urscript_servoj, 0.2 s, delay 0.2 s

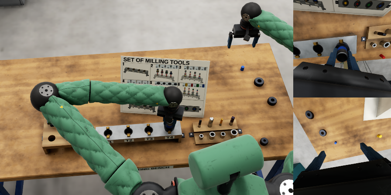R joints 101 44 -89 90 -82 98 -133, 851 -252 1061, 0 0 -100, 0 100 0, 110. L joints 112 46 -109 138 -83 77 71, 507 121 934, 0 0 -100, -30 -95 0, 30. Torso joints 566. Base. Camera -387 272 2426, 57 -3 -82, -5 -100 0
servoj([1.7712, 0.7631, -1.5598, 1.5782, -1.4305, 1.7138, -2.3149]) # right
rq_move(0) # right
servoj([1.9473, 0.8082, -1.8948, 2.4093, -1.4421, 1.3473, 1.2444]) # left
rq_move(185) # left
set_torso([0.566])
set_base([0.000, 0.000, 0.0000])

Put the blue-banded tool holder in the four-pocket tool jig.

servoj([1.9464, 0.8113, -1.8954, 2.4091, -1.4434, 1.3481, 1.2417]) # left
rq_move(208) # left
set_base([0.000, 0.000, 0.0004])
